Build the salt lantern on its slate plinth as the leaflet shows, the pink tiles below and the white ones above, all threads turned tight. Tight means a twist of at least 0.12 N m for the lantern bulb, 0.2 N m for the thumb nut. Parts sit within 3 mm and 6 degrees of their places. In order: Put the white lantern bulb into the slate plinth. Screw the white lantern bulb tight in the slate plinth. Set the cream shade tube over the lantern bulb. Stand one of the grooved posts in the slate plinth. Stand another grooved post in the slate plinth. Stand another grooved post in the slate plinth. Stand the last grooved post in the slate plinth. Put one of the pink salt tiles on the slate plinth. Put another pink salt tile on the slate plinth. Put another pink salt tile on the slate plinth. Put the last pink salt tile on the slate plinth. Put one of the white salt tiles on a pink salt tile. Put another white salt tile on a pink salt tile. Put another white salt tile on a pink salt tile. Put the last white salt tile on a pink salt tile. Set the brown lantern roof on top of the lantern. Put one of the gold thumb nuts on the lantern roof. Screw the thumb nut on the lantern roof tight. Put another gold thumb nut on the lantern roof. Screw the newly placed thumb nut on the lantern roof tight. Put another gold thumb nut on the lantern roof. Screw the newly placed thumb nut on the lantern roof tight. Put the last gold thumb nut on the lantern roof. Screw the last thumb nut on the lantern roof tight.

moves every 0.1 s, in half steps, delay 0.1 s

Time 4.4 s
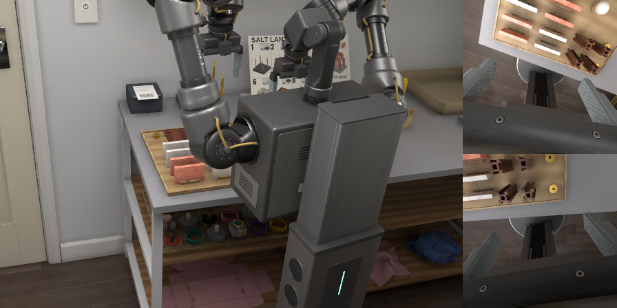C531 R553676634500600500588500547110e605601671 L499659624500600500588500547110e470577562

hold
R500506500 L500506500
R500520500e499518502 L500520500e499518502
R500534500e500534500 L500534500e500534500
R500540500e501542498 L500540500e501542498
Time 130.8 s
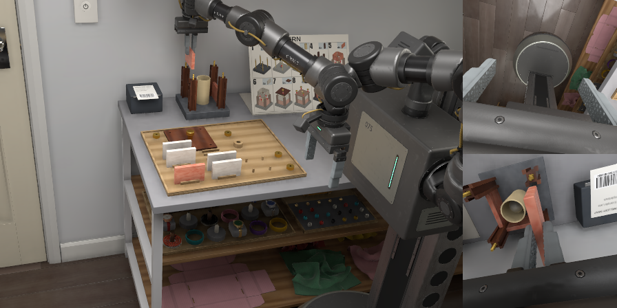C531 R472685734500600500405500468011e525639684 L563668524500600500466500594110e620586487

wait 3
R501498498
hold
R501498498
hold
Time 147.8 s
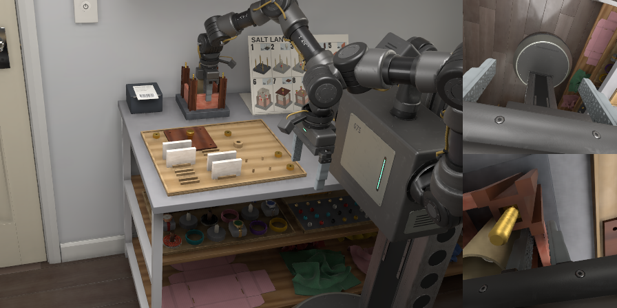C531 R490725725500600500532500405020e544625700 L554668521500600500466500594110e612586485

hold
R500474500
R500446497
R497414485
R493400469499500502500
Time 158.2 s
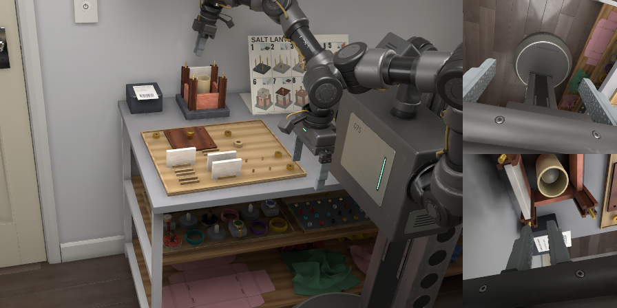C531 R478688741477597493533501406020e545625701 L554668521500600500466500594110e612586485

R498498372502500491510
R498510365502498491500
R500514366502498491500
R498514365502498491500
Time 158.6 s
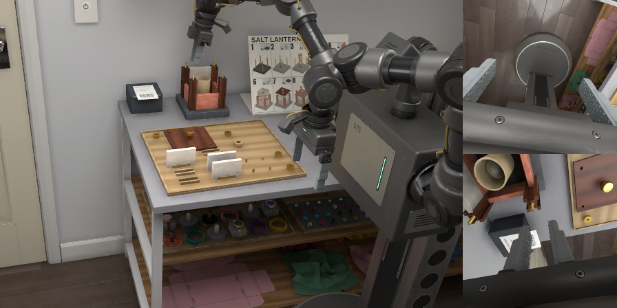C531 R477687714483598494533500406029e551616697 L554668522500600500466500594110e611586485

R497514366502498491500
R497514364502500491500
R497516364501500493500
R497516366501498493500
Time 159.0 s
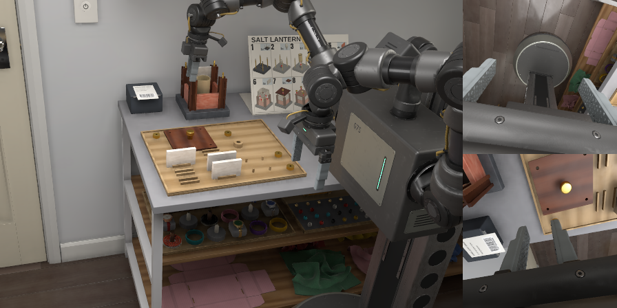C531 R476690685489599497534501406030e548611691 L554668522500600500466500594110e612586485

R498514365501498493500e458494450
R498514365502498491500e448506452
R497518364502498491500e438518452
R496530371501500493500e435524450
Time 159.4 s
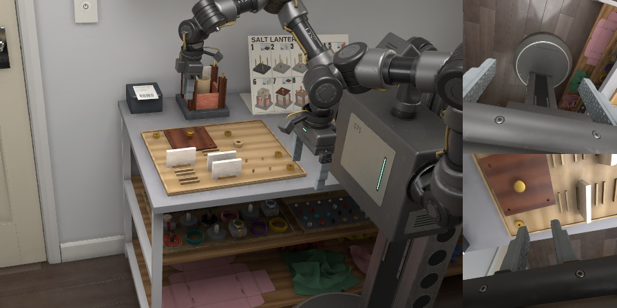C531 R475693657495600499535501406030e540610681 L554668521500600500466500594110e612586485

R497548384501500493500e435532450
R497572409e439542461
R499590439500500497500e448546472
R499582469e461542488
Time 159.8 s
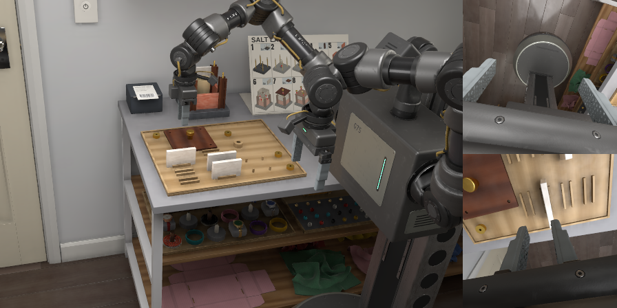C531 R475705634499600501535501406030e526616671 L554668521500600500466500594110e612586485

R499560489498500499500
R501532498
hold
hold
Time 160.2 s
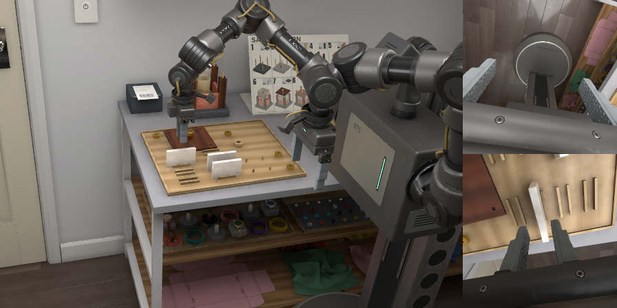C531 R474716632500600500535500406030e520623669 L554668522500600500466500594110e612586485

hold
R499516502
R499532502
R500548500
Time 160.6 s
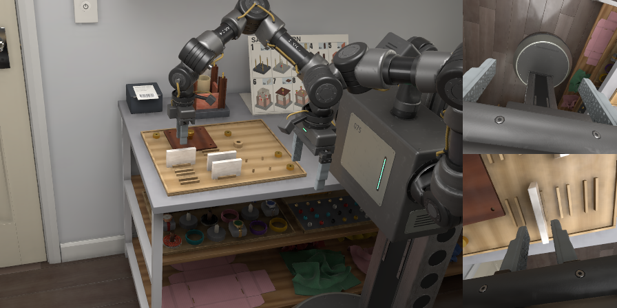C531 R474718632500600500535500406030e520624669 L554668521500600500466500594110e612586484

R500556500
R500548500
R500532500
R501516498
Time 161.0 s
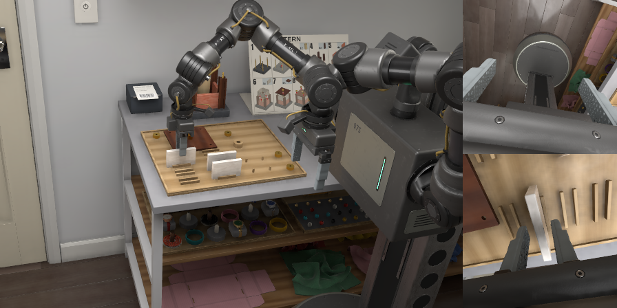C531 R474729632500600500535500406030e516629669 L554668522500600500466500594110e612586484

hold
hold
R500498500500500500470
hold
hold
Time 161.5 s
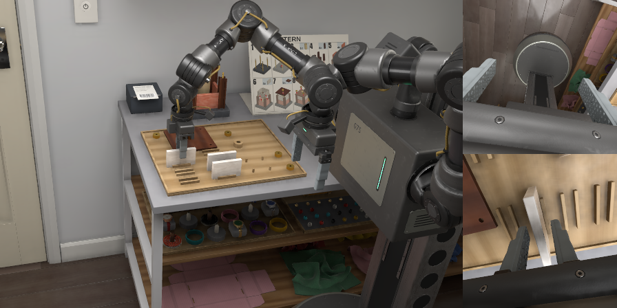C531 R474730632500600500535500406030e515630669 L554668521500600500466500594110e612586484

hold
hold
hold
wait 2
R500474500
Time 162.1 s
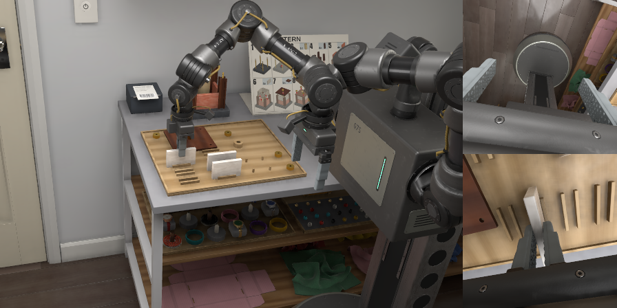C531 R474730632500600500535500406011e515630669 L554668522500600500466500594110e612586485

R500448503
R506432522500508500500
R512430547500520500500
R518440582500534500500e547486567
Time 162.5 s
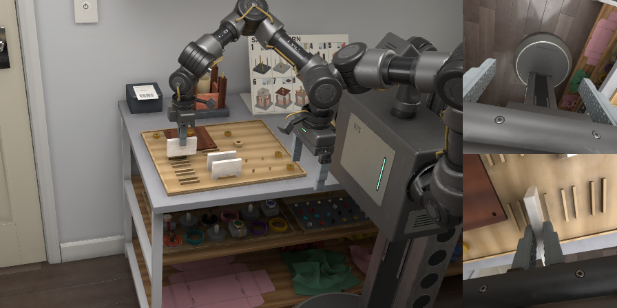C531 R475719635500600500531500405011e519625671 L554668521500600500466500594110e612586485

R521454610500544500500
R526460624500550500500
R527460625501552498500e565488566
R526458626501554498500e569474548
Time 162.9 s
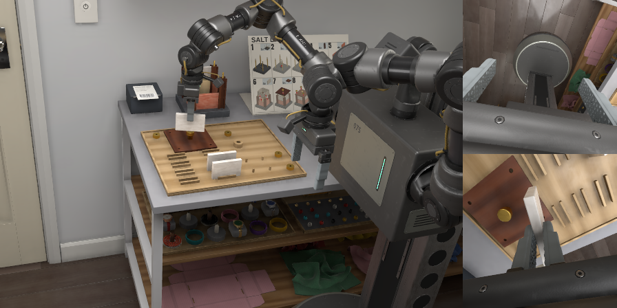C531 R480709658500600499499499400011e531624687 L554668522500600500466500594110e612586484

R526458626503554500500e567470537
R526458626503554500500e562470528
R526458629501552498500e557472518
R525458631501552498500e547476511
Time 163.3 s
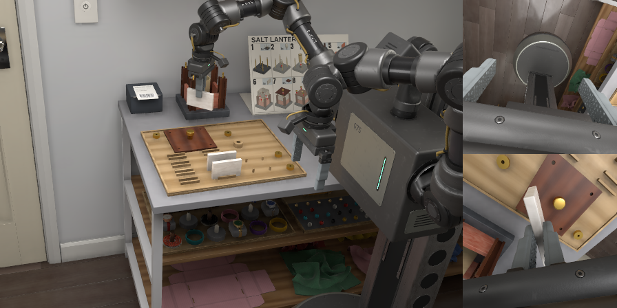C531 R486700685500600499460499408011e545619696 L554668521500600500466500594110e612586484

R525458628503552500500e536476503
R525456628503554500500e526482500
R526456629503554500500e512484491
R526458629503554500500e495490486
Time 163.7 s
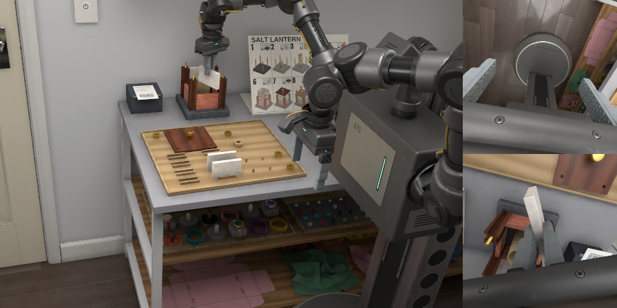C531 R492692712500600499429499430011e553614698 L554668521500600500466500594110e612586484

R525458628503552500500
R520462612503544500500
R517472592503538500500
R512494560503524500500
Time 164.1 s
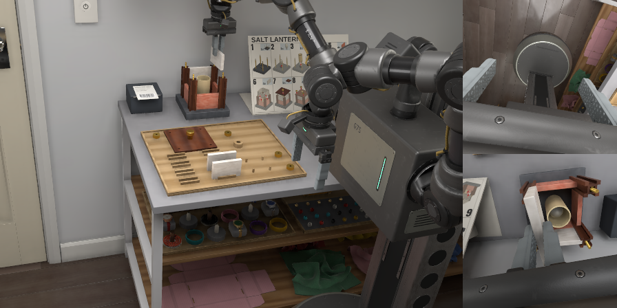C531 R497684737500600499409499459011e549615695 L554668522500600500466500594110e612586484

R506512532503512500500
R503512512
hold
R501498498
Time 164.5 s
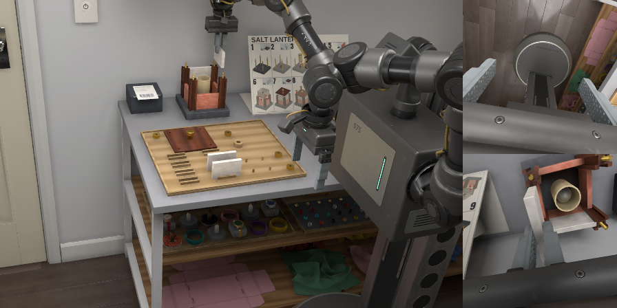C531 R498685743500600500406500467011e546619696 L554668522500600500466500594110e612586484

hold
R501502498
R501514498504502501500
R501526498508502503500e535494520
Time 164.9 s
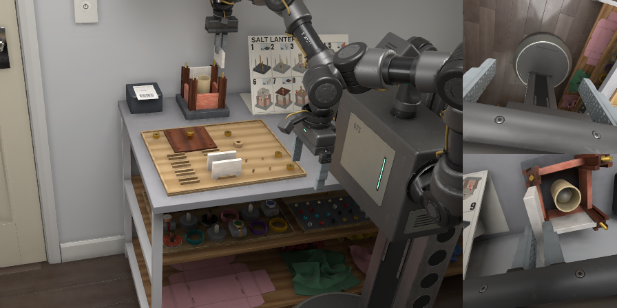C531 R498686743500600501405500467011e546619697 L554668522500600500466500594110e612586485

R502528497509500505500
R502524497508500503500
R500518497
R498514499
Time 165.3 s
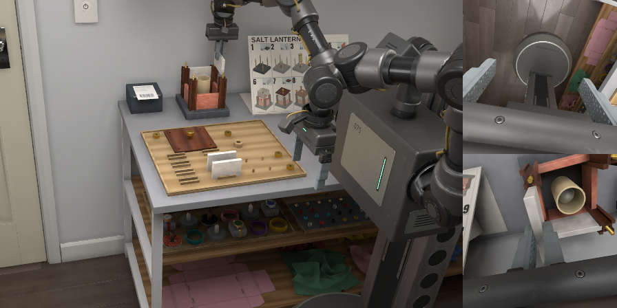C531 R499692742498600506405500468011e553618701 L554668522500600500466500594110e612586485

R500510497
R501508496
R503506500492500497500
R499506504486500495500
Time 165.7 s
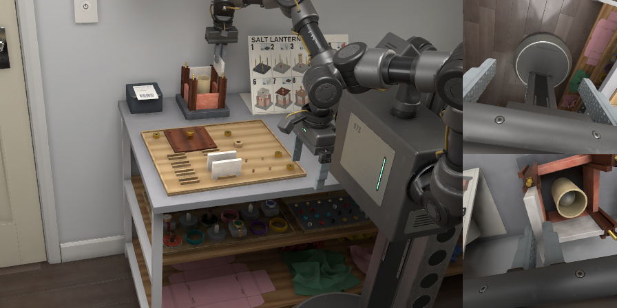C531 R499694742498600506405500468011e554619702 L554668522500600500466500594110e612586485

hold
hold
hold
hold
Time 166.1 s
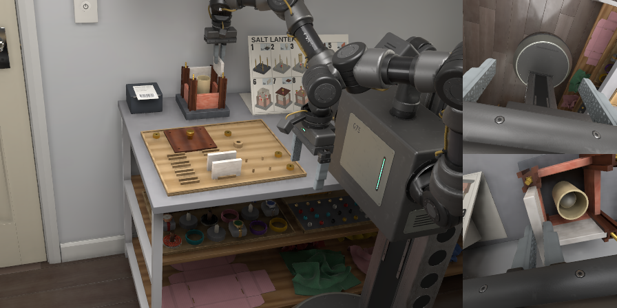C531 R498695743500600500405500468011e549621701 L554668522500600500466500594110e612586485

hold
hold
hold
R500498500
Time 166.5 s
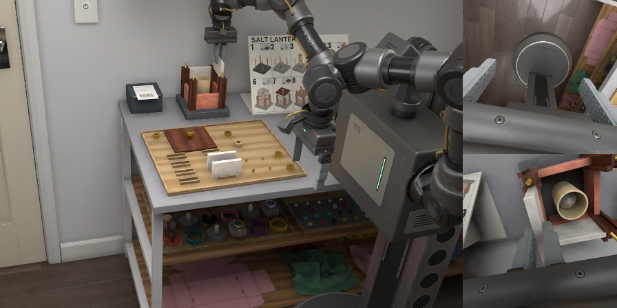C531 R498695743500600500405500468011e549621701 L554668522500600500466500594110e612586485

R500498500
hold
hold
R500516500
R500534500
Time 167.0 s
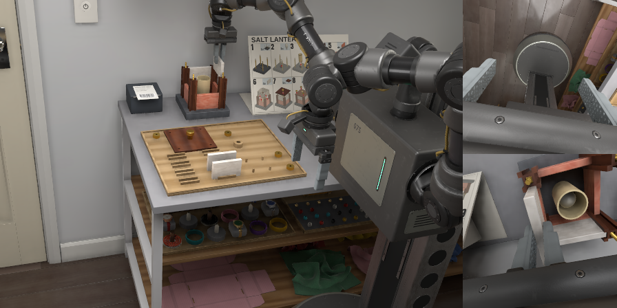C531 R498695743500600500405500468011e549622701 L554668522500600500466500594110e612586485

R500552500
R500556500
R500546500
R501528498
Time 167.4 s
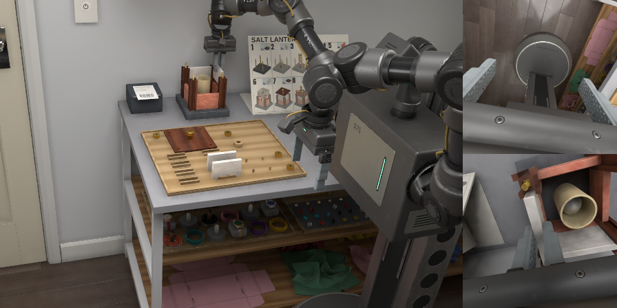C531 R498705743500600500405500468011e551626705 L554668522500600500466500594110e612586485

R501512498
R501504498500500500510
R500502500500500500509
hold
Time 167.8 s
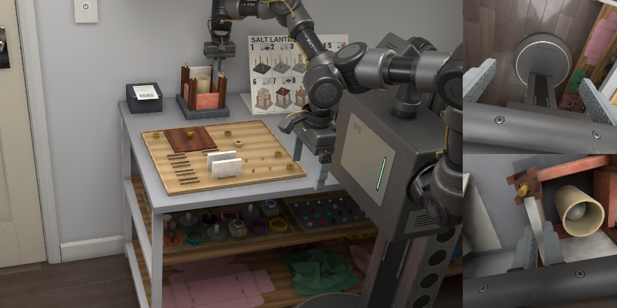C531 R498709743500600500405500468012e551629707 L554668521500600500466500594110e612586485

hold
hold
hold
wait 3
R500478500
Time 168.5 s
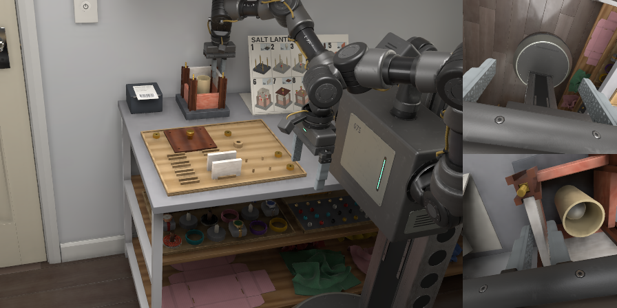C531 R498710743500600500405500468020e551629707 L554668522500600500466500594110e612586485

R500452497500498500500
R502430484500494500500
R504422465500486500500
R506438436500474500500
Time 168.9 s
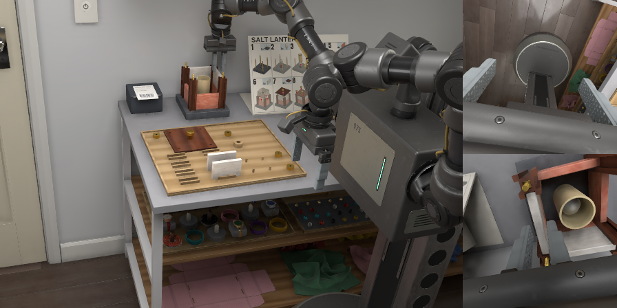C531 R498701742500600500406500466020e551624704 L554668522500600500466500594110e612586485

R509462411500464500510
R510486392500456500500
R512500380498450499500
R511506375498448499500
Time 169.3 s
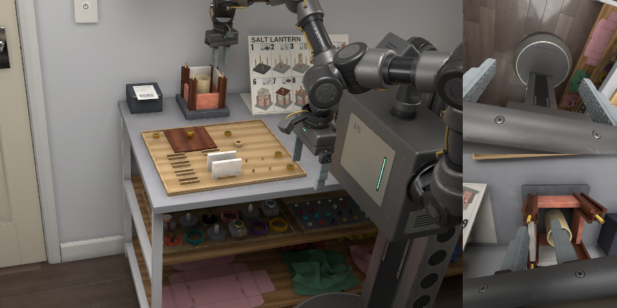C531 R500692724500600501417500444030e559613700 L554668521500600500466500594110e612586485

R510506373498448499500
R511504372497448500500
R511504372497448500500
R511506375500448500500
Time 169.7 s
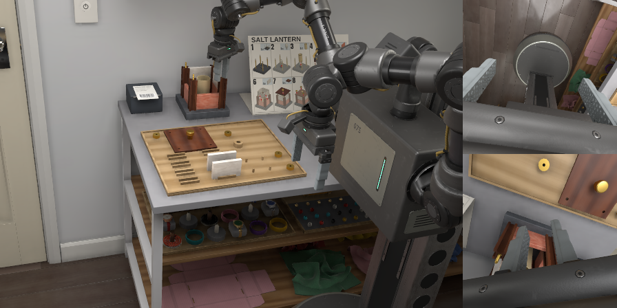C531 R502693697500600501445500417030e564609698 L554668521500600500466500594110e612586485

R511508372498446499500e477500490
R511506372497448500500e470504490
R511506372497448500500e461504482
R510506373498448499500e453500469
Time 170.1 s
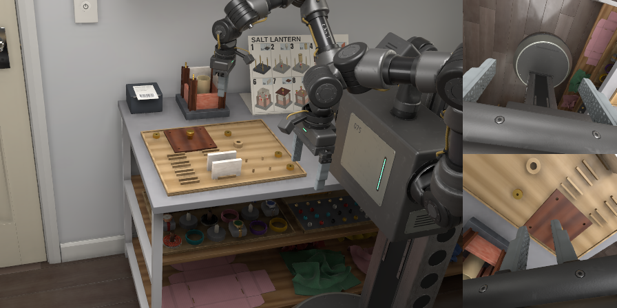C531 R504694670500600501480501402030e560607695 L554668521500600500466500594110e612586485

R511510372497448498500e443502463
R510526379497450498500e435508460
R508546395497456500500e424524464
R506572421497468500500e425536470
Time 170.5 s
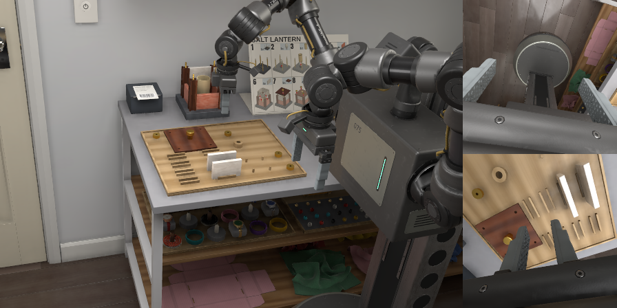C531 R506697644500600501518501402030e549607686 L554668521500600500466500594110e612586485

R503586447496480499500e432540473
R502576471497488500500e448534482
R501554488497496500500
R500530497
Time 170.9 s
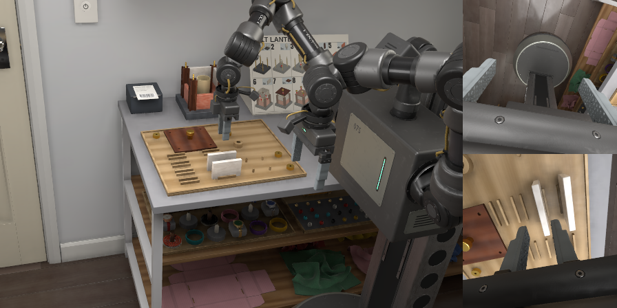C531 R507712632500600501536501407030e534614680 L554668522500600500466500594110e612586485

R500510500
hold
hold
hold
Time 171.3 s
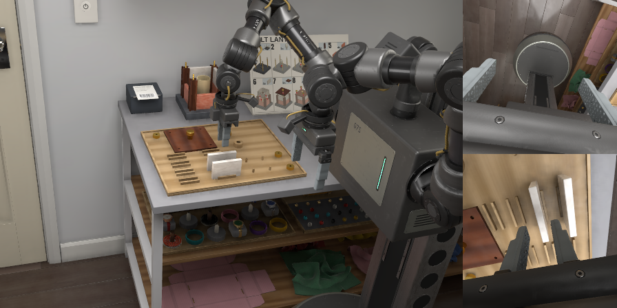C531 R507716631500600500536500407030e532616680 L554668522500600500466500594110e611586484

hold
R500516500
R500534500
R500550500
R500556500
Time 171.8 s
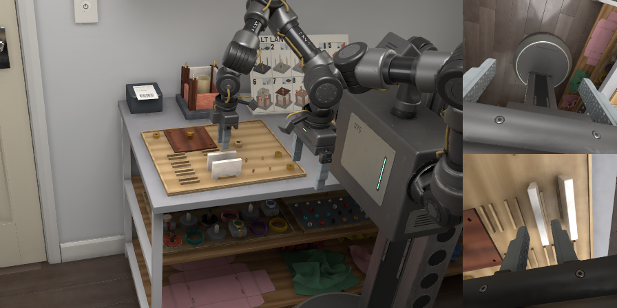C531 R507720631500600500535500407030e530618680 L554668521500600500466500594110e612586484

R500548500
R500532500
R500514500
hold
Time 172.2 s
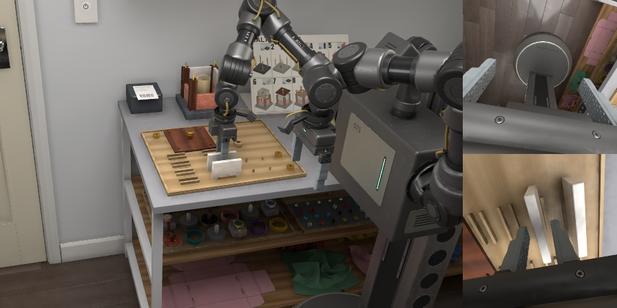C531 R506729631500600500535500406030e525623678 L554668522500600500466500594110e612586484

hold
R500500500500500500470
hold
hold
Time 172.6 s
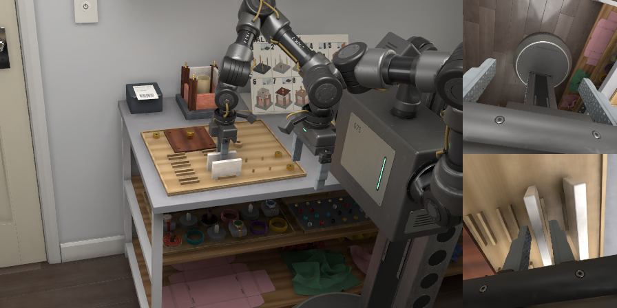C531 R506730631500600500535500406018e525623678 L554668521500600500466500594110e611586484

hold
hold
hold
R501476498
R501450498
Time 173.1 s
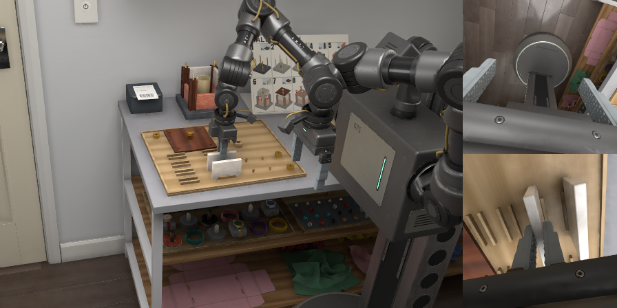C531 R506730631500600500535500406011e525623678 L554668522500600500466500594110e611586484

R500416500
R499394504500502500500
R494384518500508500500
R487388540503518500500
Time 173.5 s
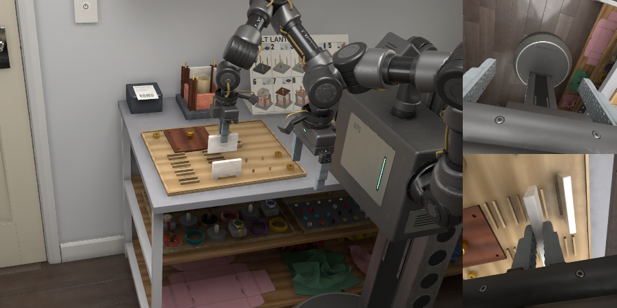C531 R506711632500600499534499406011e534615681 L554668521500600500466500594110e611586484

R476410570501530498500e557482537
R466434593500542500500e547502544
R461460609500550500500e534512541
R459476618503552500500e528504526
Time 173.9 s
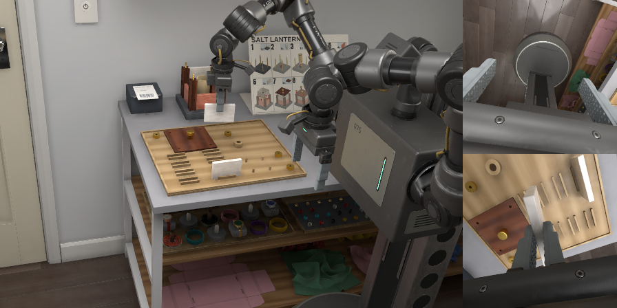C531 R501693648500600499510499401011e547610688 L554668521500600500466500594110e612586484

R458484619503554500500e522496514
R458484619503554500500e514496508
R457484621502554501500e506492495
R457486621502554501500e495496491
